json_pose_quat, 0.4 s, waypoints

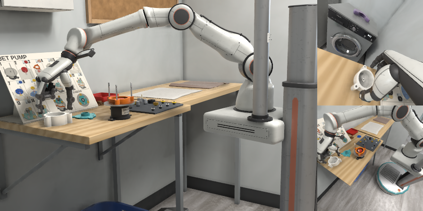R 545 633 914, 0 1 -100, 7 100 1, 66, tips 21 6 177, 21 127 178, 9 61 105, -14 57 94, -31 55 84. Base. Camera -777 1357 1174, 71 -68 -18, -70 -72 -2
{"arm": {"position": [0.545, 0.633, 0.914], "rotation": [0.002, -0.035, -0.999, -0.005], "gripper": 0.066, "thumb": [0.021, 0.006, 0.177], "index": [0.021, 0.127, 0.178], "middle": [0.009, 0.061, 0.105], "ring": [-0.014, 0.057, 0.094], "little": [-0.031, 0.055, 0.084]}, "base": [0.000, 0.000, 0.000]}

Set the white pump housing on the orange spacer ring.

{"arm": {"position": [0.544, 0.632, 0.890], "thumb": [0.021, 0.007, 0.177], "little": [-0.030, 0.055, 0.084]}}
